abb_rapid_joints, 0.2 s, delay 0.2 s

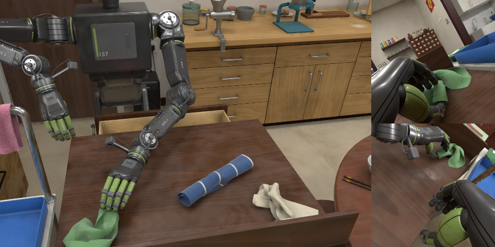R joints 117 60 -124 128 65 -46 67, 433 -172 886, -6 15 -99, 96 27 -1, 44, tips 15 17 124, 21 76 125, 4 76 125, -13 77 121, -27 79 109. L joints 51 4 -51 53 -12 -10 60, 719 -55 820, 59 -41 -69, -67 23 -71, 35, tips 15 -22 124, 21 -72 125, 4 -72 125, -13 -73 121, -28 -75 109. Torso joints 333. Base. Camera 1383 11 1496, -82 17 -54, 20 98 1
T_ROB_R: MoveAbsJ [116.7,59.7,-123.9,127.6,64.8,-46.2,66.5], vmax, fine, tool0;
T_ROB_R: g_MoveTo 44.2;
T_ROB_R: Set_thumb [14.8,17.1,124.1];
T_ROB_R: Set_index [21.0,76.4,125.0];
T_ROB_R: Set_middle [4.0,76.2,124.9];
T_ROB_R: Set_ring [-12.7,77.1,121.3];
T_ROB_R: Set_little [-27.0,79.0,109.0];
T_ROB_L: MoveAbsJ [50.9,3.7,-51.4,53.3,-12.0,-10.4,59.6], vmax, fine, tool0;
T_ROB_L: g_MoveTo 35.3;
T_ROB_L: Set_thumb [15.4,-21.7,124.1];
T_ROB_L: Set_index [21.1,-72.1,125.0];
T_ROB_L: Set_middle [4.1,-72.0,125.2];
T_ROB_L: Set_ring [-12.8,-73.1,121.4];
T_ROB_L: Set_little [-27.5,-75.3,109.2];
Set_torso [332.5];
Set_base [0.0,0.0,0.0];

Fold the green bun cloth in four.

T_ROB_R: g_MoveTo 44.3;
T_ROB_R: Set_thumb [14.8,17.0,124.2];
T_ROB_R: Set_middle [3.7,75.7,124.9];
T_ROB_R: Set_ring [-12.6,76.9,121.2];
T_ROB_R: Set_little [-27.1,79.2,109.0];
T_ROB_L: MoveAbsJ [51.5,2.9,-51.1,51.5,-12.1,-9.6,59.5], vmax, fine, tool0;
T_ROB_L: g_MoveTo 35.1;
T_ROB_L: Set_thumb [15.4,-21.4,124.1];
T_ROB_L: Set_index [21.1,-72.3,125.0];
T_ROB_L: Set_middle [4.1,-72.5,124.8];
T_ROB_L: Set_ring [-12.8,-72.9,121.4];
T_ROB_L: Set_little [-27.5,-75.2,109.2];
Set_base [-0.2,0.0,0.0];
